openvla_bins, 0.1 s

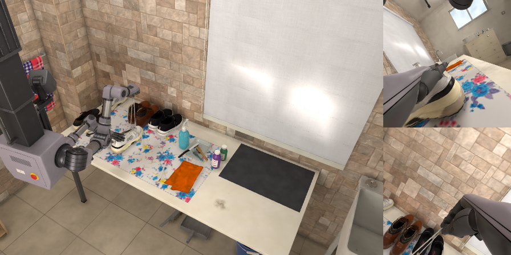R -386 -217 2067, 8 43 90, 42 -83 36, 0, tips 13 42 125, 21 50 125, 5 45 63, -12 43 56, -28 40 51. L -564 131 2240, 39 86 33, -84 19 50, 32, tips 55 -104 74, 31 -149 90, 5 -153 102, -20 -145 97, -46 -128 78. Base. Camera 2333, 2 -77 -64

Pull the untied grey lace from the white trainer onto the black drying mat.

130 118 116 135 133 126 0 128 128 128 128 128 128 128 128 128 128 128 128 128 128 128 128 128 128 128 128 128 45 128 128 128 128 128 128 128 128 128 128 128 128 128 128 128 128 128 128
